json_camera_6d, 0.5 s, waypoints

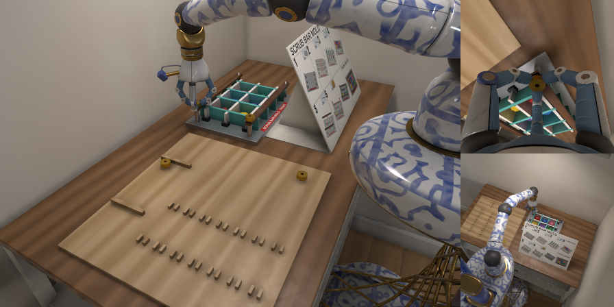R -102 -138 971, 0 81 58, 1 -58 81, 20, tips 0 -18 132, 16 8 132, -16 9 132. Base. Camera 522, -2 -81 -59
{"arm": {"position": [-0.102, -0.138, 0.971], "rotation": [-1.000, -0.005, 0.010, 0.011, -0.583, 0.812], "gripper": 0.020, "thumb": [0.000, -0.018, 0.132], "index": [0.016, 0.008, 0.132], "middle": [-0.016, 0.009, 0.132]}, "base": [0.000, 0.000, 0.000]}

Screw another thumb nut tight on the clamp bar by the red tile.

{"arm": {"position": [-0.102, -0.139, 0.970], "rotation": [-0.560, -0.483, 0.673, 0.828, -0.326, 0.456], "gripper": 0.006, "thumb": [0.000, -0.017, 0.131], "index": [0.015, 0.008, 0.131], "middle": [-0.015, 0.008, 0.131]}, "base": [0.000, 0.000, 0.000]}
